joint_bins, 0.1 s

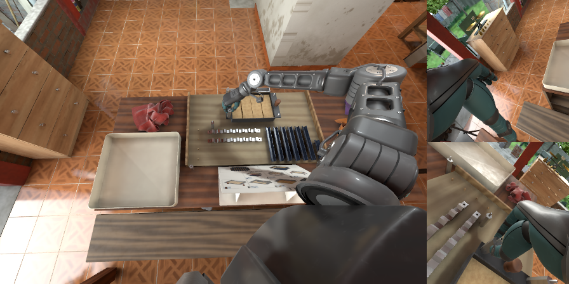R joints -15 78 -12 97 108 -39 -59, 426 -451 965, 0 -1 -100, 68 74 0, 4, tips 15 33 124, 16 61 126, 6 44 72, -10 41 64. L joints 1 66 37 120 72 -98 15, 422 477 1323, 0 0 -100, -100 0 0, 96, tips 15 12 123, 21 -106 124, 4 -106 125, -13 -107 122. Torso joints 599. Base. Head -50 68. Camera 197 -44 1658, 24 -29 -93, -77 -64 0

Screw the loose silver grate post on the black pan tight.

128 128 128 128 128 128 128 0 128 128 128 128 128 128 128 128 127 128 128 127 128 128 128 128 128 128 128 255 128 128 128 128 128 128 128 128 128 128 128 128 128 128 128 128 128 128
